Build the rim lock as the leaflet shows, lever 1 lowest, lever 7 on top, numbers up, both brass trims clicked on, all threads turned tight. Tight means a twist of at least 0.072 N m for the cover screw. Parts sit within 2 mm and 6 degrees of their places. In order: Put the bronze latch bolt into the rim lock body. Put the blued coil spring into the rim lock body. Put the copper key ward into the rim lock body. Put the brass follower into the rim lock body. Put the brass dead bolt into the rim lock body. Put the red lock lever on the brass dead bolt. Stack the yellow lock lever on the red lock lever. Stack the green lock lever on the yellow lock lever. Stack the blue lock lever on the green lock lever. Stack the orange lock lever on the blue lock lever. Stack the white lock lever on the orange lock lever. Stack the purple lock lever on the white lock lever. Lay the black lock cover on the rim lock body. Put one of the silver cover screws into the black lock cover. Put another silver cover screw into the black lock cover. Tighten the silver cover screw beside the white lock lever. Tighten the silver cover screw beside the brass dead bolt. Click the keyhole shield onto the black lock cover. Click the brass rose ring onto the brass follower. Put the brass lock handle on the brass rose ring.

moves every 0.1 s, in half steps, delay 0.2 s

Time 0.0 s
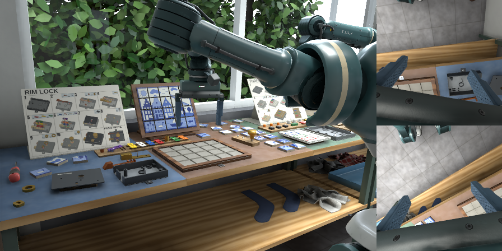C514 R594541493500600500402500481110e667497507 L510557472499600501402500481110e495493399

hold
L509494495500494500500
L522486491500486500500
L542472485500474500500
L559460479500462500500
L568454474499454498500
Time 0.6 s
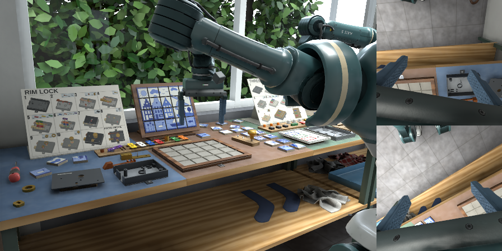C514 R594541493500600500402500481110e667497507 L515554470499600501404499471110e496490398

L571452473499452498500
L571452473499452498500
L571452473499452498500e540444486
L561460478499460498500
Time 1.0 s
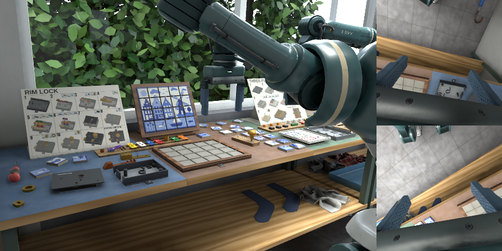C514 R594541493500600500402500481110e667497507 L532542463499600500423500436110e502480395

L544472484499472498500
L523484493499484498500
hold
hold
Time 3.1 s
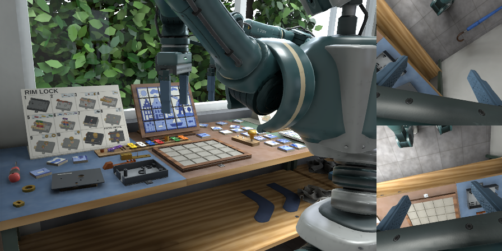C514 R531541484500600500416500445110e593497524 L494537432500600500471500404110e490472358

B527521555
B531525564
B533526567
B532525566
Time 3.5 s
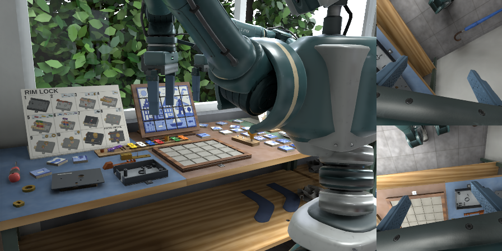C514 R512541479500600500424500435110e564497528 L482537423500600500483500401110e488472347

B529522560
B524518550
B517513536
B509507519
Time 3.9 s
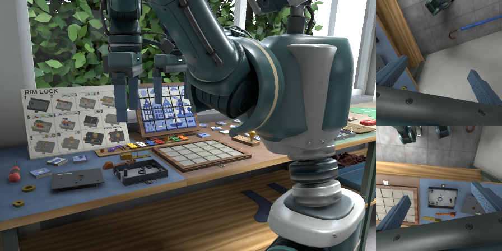C514 R486541468500600500438500422110e529497526 L467537407500600500502500400110e487472335

B504503509
B508502515
B518504531
B529507547
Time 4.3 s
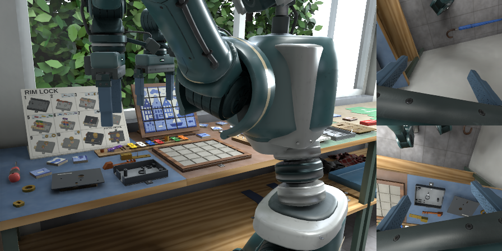C514 R479541464500600500442500418110e520497524 L464537402500600500508500400110e488472331

B536510558
B540511566
B539511567
B537511564
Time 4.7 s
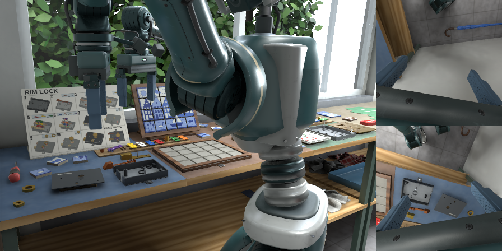C514 R461541456500600500455500411110e490497522 L456537392500600500523500403110e491472326

B533509555
B526507543
B517504529
B507502513
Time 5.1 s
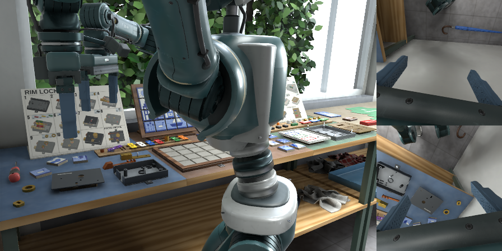C514 R442541442501600500473500404110e460497513 L448537379500600500541500409110e494472320

hold
hold
hold
hold
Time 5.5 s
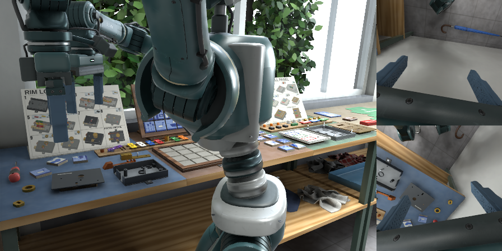C514 R439541439500600500476500403110e457497512 L448537376500600500544500410110e495472320

hold
hold
E499500
E489502
E468506
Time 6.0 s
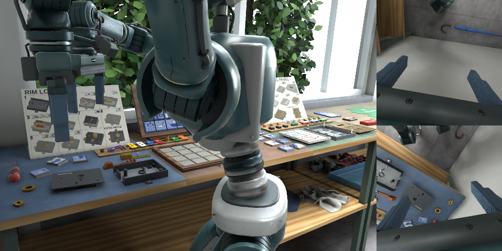C514 R439541439500600500476500403110e457497512 L448537376500600500544500410110e495472320

E440512
E411518
E384523
E362527
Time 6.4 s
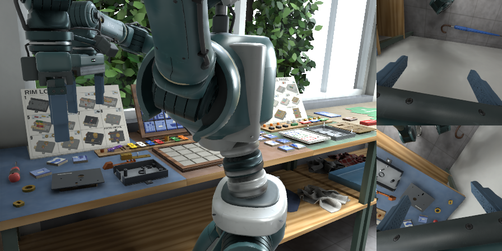C514 R439541439500600500476500403110e457497512 L447537376500600500544500410110e495472320

E346530
E336532
E334533
E339532
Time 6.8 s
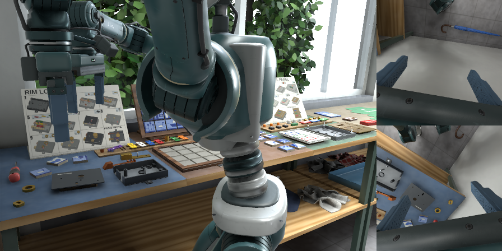C514 R439541439500600500476500403110e457497512 L447537376500600500544500410110e495472320

E351529
E370525
E393521
E422515
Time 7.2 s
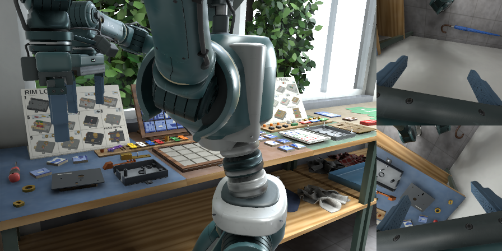C514 R439541439500600500476500403110e457497512 L447537376500600500544500410110e495472320

E453509
hold
hold
hold
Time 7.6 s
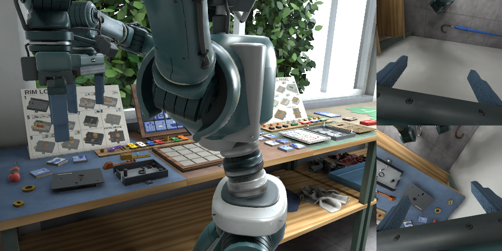C514 R439541439500600500476500403110e457497512 L447537376500600500544500410110e495472320

hold
hold
hold
R498512519500514500460
R496528540500530500460
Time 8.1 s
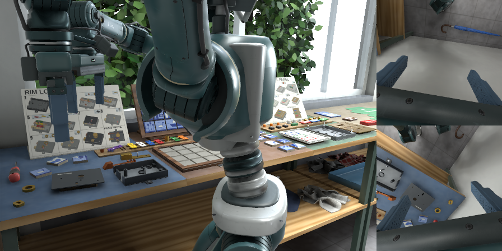C514 R439541440500600500475500403110e457497512 L447537376500600500544500410110e495472320

R494544564500546500460
R494552579500558500460
R494558588500566500460
R494560588500566500460
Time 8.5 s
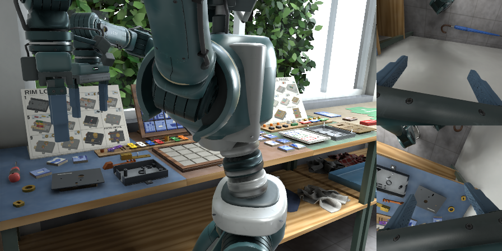C514 R438549452500600500446500416079e460501524 L447537376500600500544500410110e495472320

R492560587500566500460
R492558587500566500461
R493560590500566500500
R493560590500566500500e549524561
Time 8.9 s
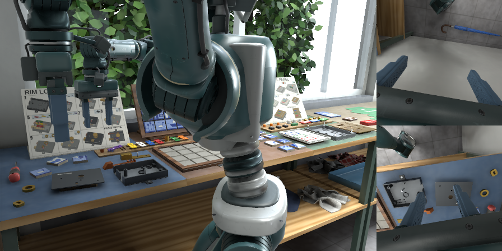C514 R437563471500600499412500453043e468508540 L447537376500600500544500410110e495472320

R492558587500566500500e547522551
R492560587502566501500e547526546
R493560590502566501500e548528543
R494558588500566500500e548524538
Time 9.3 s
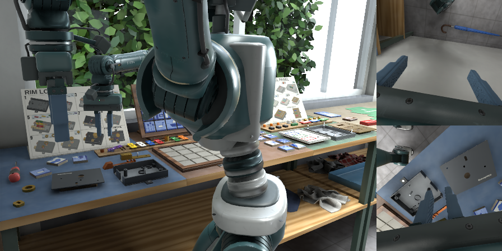C514 R436576491500600500400500502022e479514552 L447537376500600500544500410110e495472320

R493560590500568500500
R492558587500564500500
R492560587500564500500
R494558583500562500500
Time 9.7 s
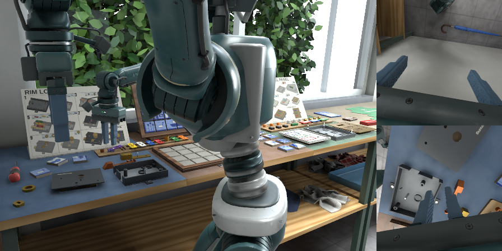C514 R434589510500600499413500550022e490520559 L447537376500600500544500410110e495472320

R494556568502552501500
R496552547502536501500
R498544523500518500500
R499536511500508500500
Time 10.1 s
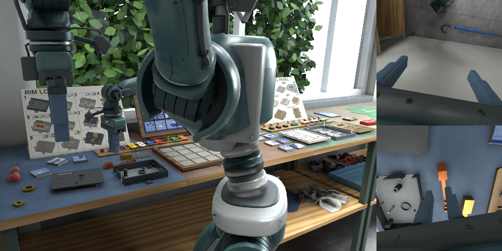C514 R433603526500600500440500580022e495525562 L447537376500600500544500410110e495472320

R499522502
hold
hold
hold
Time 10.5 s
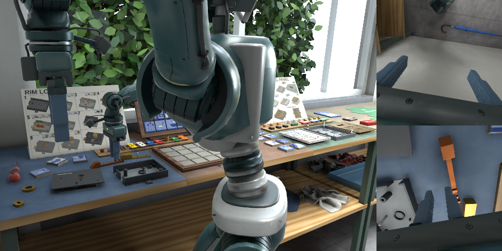C514 R433607526500600500442500581022e495527562 L447537376500600500544500410110e495472320

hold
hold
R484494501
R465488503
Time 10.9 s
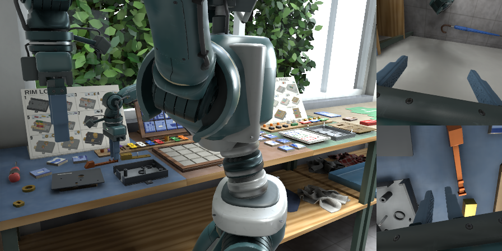C514 R433607526500600500442500581022e495527562 L447537376500600500544500410110e495472320

R439490502
R421498503
R432506503
R459510503e467504476
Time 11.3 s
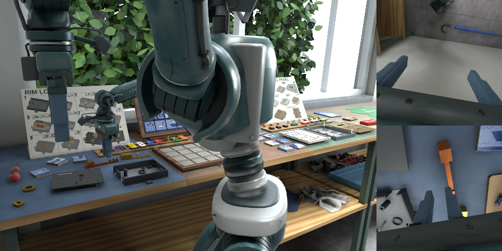C514 R421605527500600500442500581022e487528557 L448537376500600500544500410110e495472320

R481508502e484498488
hold
hold
hold
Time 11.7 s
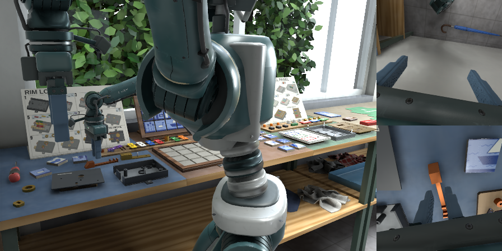C514 R415607528500600500441500581022e482528554 L448537376500600500544500410110e495472320

hold
hold
R503510499
R507520499499500497500
R506522501
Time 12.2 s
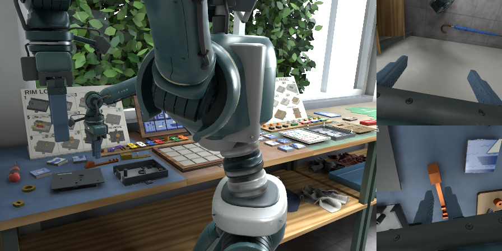C514 R416607528500600500442500581022e482528554 L447537376500600500544500410110e495472320

R502520501
R500518500
R500518500
R500518500
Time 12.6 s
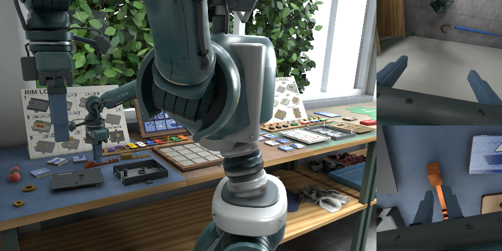C514 R416612528501600499441501581022e482530553 L447537376500600500544500410110e495472320

R500518500
hold
hold
R500500500500500500478
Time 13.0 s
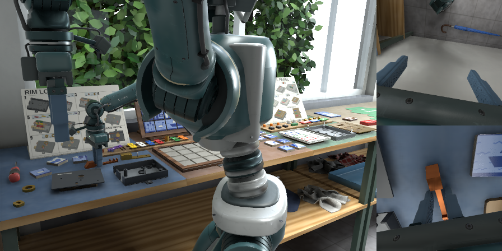C514 R416615528501600499441501581022e481532552 L447537376500600500544500410110e495472320

hold
hold
hold
hold
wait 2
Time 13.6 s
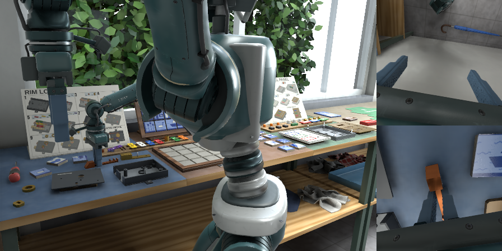C514 R416615528501600500441501581010e481532552 L447537376500600500544500410110e495472320

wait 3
R500484500
R501468498
R504458495
R511458492
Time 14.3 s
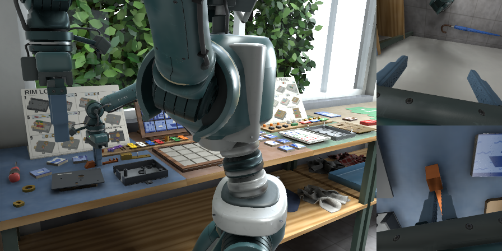C514 R417612528501600499441501581009e482531553 L447537376500600500544500410110e495472320

R527464484500502500500
R545472475500504500500
R569484462502506501500
R585494452502508501500
